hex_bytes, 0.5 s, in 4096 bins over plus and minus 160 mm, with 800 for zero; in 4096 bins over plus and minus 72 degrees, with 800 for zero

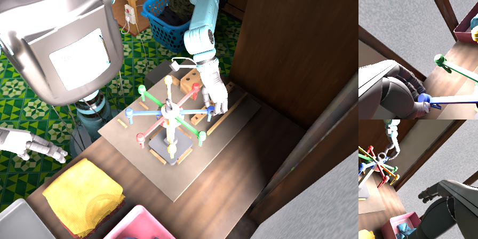R -327 638 285, 34 94 -4, 93 -34 -11, 96, tips 15 -12 123, 21 106 124, 4 106 125. L 114 724 490, 0 100 0, -59 0 81, 15, tips 15 -28 124, 22 -59 125, 3 -58 125. Base. Camera 991, 1 85 53, 100 -2 0

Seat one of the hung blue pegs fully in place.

8008008008008008000008008008008008008008008008007F58177FF800800800C3D7EB8E182F80A7688257FA78A81E800800800
